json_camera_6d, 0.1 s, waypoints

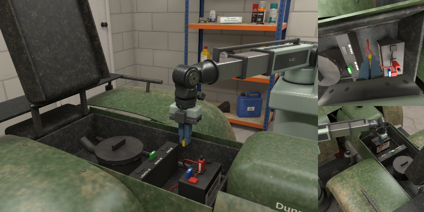R 89 113 883, 3 93 36, 86 16 -49, 8. Camera 625, -2 -93 -37
{"arm": {"position": [0.089, 0.113, 0.883], "rotation": [0.512, -0.321, 0.797, 0.859, 0.163, -0.486], "gripper": 0.008}}

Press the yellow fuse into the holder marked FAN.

{"arm": {"position": [0.038, 0.100, 0.933], "rotation": [0.514, -0.328, 0.792, 0.857, 0.175, -0.484], "gripper": 0.000}}
